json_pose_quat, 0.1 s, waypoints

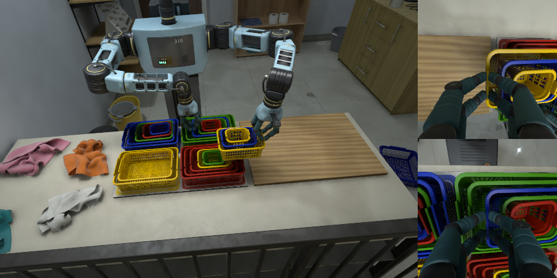R 358 63 90, 0 9 -100, 0 100 9, 0, tips 19 -8 131, 19 8 131, -19 8 131, -19 -8 131. L 550 324 187, 0 -13 -99, -1 -99 13, 0, tips 19 7 130, 19 -7 130, -19 -7 130, -19 7 130. Base. Camera 1191 114 806, -72 2 -70, 7 100 -5
{"right": {"position": [0.358, 0.063, 0.090], "rotation": [0.001, -0.001, -0.999, -0.044], "gripper": 0.000, "thumb": [0.019, -0.008, 0.131], "index": [0.019, 0.008, 0.131], "middle": [-0.019, 0.008, 0.131], "ring": [-0.019, -0.008, 0.131]}, "left": {"position": [0.550, 0.324, 0.187], "rotation": [0.065, 0.998, -0.003, -0.002], "gripper": 0.000, "thumb": [0.019, 0.007, 0.130], "index": [0.019, -0.007, 0.130], "middle": [-0.019, -0.007, 0.130], "ring": [-0.019, 0.007, 0.130]}, "base": [0.000, 0.000, 0.000]}

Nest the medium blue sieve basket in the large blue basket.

{"right": {"position": [0.357, 0.061, 0.124], "rotation": [0.002, -0.001, -0.996, -0.095], "thumb": [0.019, 0.013, 0.118], "index": [0.019, -0.025, 0.108], "middle": [-0.019, -0.025, 0.108], "ring": [-0.019, 0.024, 0.108]}, "left": {"position": [0.549, 0.225, 0.187], "rotation": [0.071, 0.997, -0.003, -0.002], "thumb": [0.019, -0.015, 0.117], "index": [0.019, 0.025, 0.108], "middle": [-0.019, 0.025, 0.108], "ring": [-0.019, -0.025, 0.106]}, "base": [0.000, 0.001, 0.000]}
